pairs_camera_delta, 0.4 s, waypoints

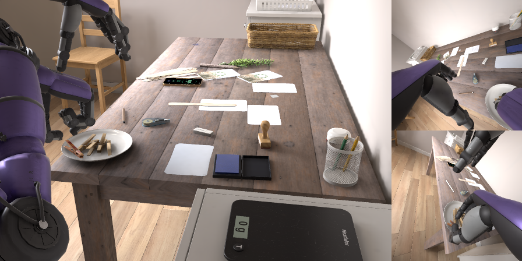R -356 17 1129, -3 88 47, 72 -31 62, 7, tips 29 58 195, 31 107 198, 11 76 130, -17 70 115, -37 68 105. L -305 -215 1221, 1 90 43, -82 25 -51, 168, tips 26 19 216, 37 -183 218, 7 -183 219, -22 -184 213, -49 -181 180. Camera 551, -1 -90 -43

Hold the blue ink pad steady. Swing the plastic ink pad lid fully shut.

R: position x=-1 y=-30 z=-14 rotation rx=-0.4 ry=-0.2 rz=+0.1 grip=-1 thumb thumb_x=+0 thumb_y=+0 thumb_z=+0 index index_x=+0 index_y=-1 index_z=+0 middle middle_x=+0 middle_y=+0 middle_z=+0 ring ring_x=+0 ring_y=+0 ring_z=+0 little little_x=+1 little_y=+1 little_z=-1 | L: position x=+0 y=+0 z=+0
